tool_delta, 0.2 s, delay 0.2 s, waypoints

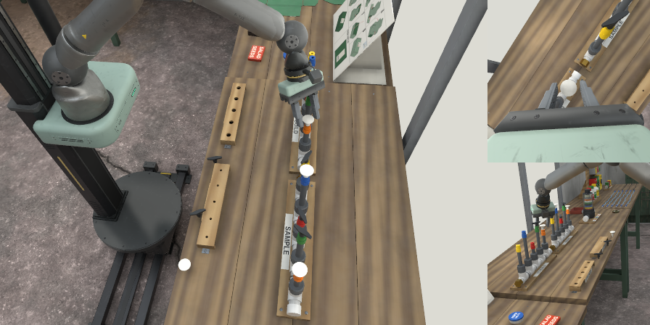R 134 765 687, 22 91 -35, -86 1 -51, 43. Camera 959, -4 81 58, 100 5 0

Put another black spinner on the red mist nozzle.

R502500480500500500500
